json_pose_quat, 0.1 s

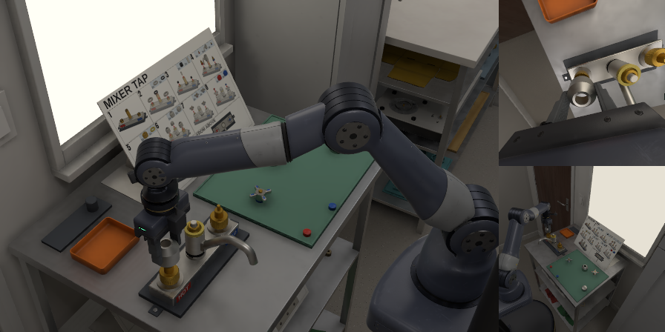R 499 396 991, 0 0 -100, 14 -99 0, 49. Base. Camera -145 928 1917, 48 -59 -65, -77 -64 1
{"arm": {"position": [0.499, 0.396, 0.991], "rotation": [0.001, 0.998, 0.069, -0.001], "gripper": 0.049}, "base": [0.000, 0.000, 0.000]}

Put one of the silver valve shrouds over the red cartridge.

{"arm": {"position": [0.498, 0.396, 0.977], "rotation": [0.000, 0.998, 0.069, 0.000], "gripper": 0.037}}
